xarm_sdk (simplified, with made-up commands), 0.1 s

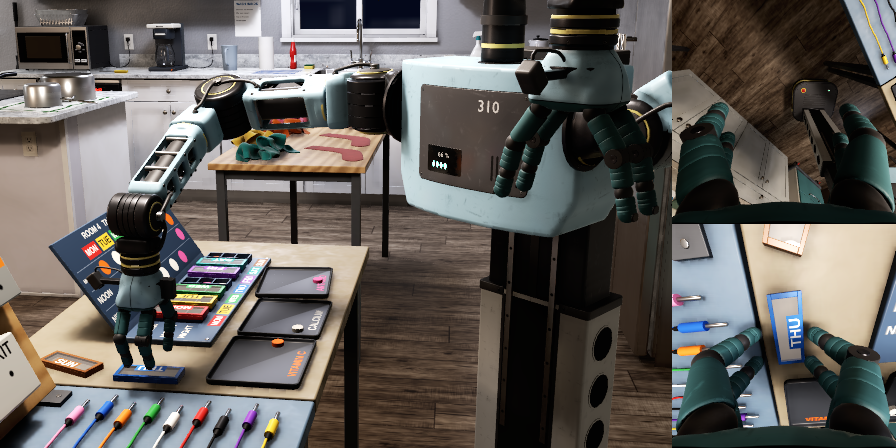R 457 -355 49, -1 0 -100, -82 -57 1, 47, tips 19 -32 131, 19 32 131, -19 32 131, -19 -32 131. L 358 311 400, 0 0 -100, 0 -100 0, 112, tips 19 66 131, 19 -66 131, -19 -66 131, -19 66 131. Base. Camera 1019 708 572, -65 -72 -26, -74 67 -1
right.set_servo_cartesian([457.0, -355.3, 49.3, 179.7, 0.4, -55.3])
right.set_gripper_position(360)
right.move_thumb(18.6, -31.6, 131.2)
right.move_index(18.6, 32.0, 131.1)
right.move_middle(-18.6, 31.8, 131.3)
right.move_ring(-18.6, -32.2, 131.3)
left.set_servo_cartesian([357.7, 311.0, 400.2, 179.9, 0.1, 0.0])
left.set_gripper_position(850)
left.move_thumb(18.6, 66.1, 131.0)
left.move_index(18.6, -66.1, 131.0)
left.move_middle(-18.6, -66.1, 131.0)
left.move_ring(-18.6, 66.1, 131.0)
base.move(0.0, 0.0, 0.0)

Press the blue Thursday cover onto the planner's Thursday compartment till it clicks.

right.set_servo_cartesian([453.3, -364.7, 44.2, 179.7, 0.2, -49.3])
right.set_gripper_position(368)
right.move_index(18.6, 32.5, 131.1)
right.move_middle(-18.6, 32.1, 131.4)
right.move_ring(-18.6, -32.3, 131.2)
left.set_servo_cartesian([357.9, 311.2, 400.0, 180.0, 0.1, 0.0])
base.move(-0.1, 0.0, 0.0)
